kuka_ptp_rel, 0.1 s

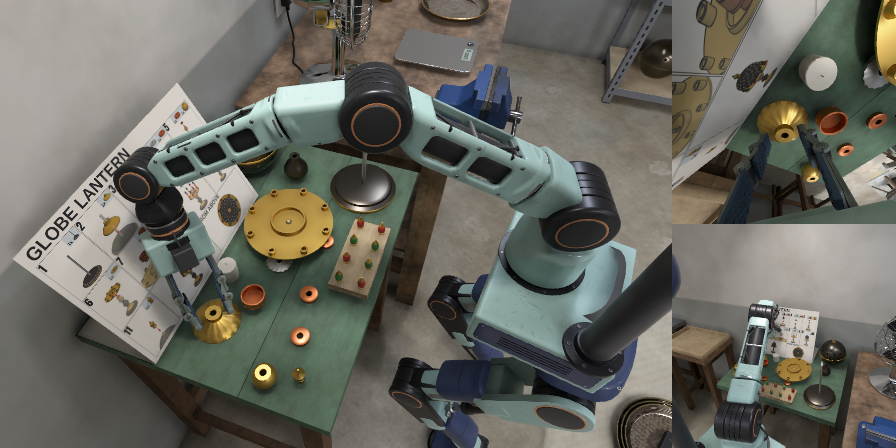R joints -22 57 10 58 10 77 55, 522 346 46, -32 18 -93, -49 -87 0, 48. Torso joints 255. Camera 136 575 799, 29 -54 -79, -88 -48 0

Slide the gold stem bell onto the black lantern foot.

PTP_REL {A1 -0.01, A2 0.05, A3 0.00, A4 -0.06, A5 0.00, A6 0.03, A7 0.01}
GRIP(24.5)
